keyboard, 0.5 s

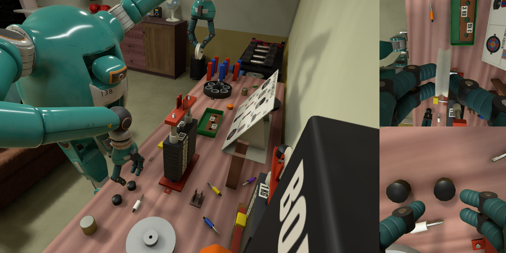R -182 557 456, 0 100 -1, 52 1 85, 37, tips 0 -28 145, 12 26 146, -12 26 146. L 48 210 824, -4 100 1, 92 4 -38, 9, tips 0 13 145, 12 -13 146, -12 -13 146. Base. Camera 623, 3 60 80, 100 -4 0

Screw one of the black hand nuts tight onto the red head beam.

R> a2 f31 w2 i6 e1 L> x9
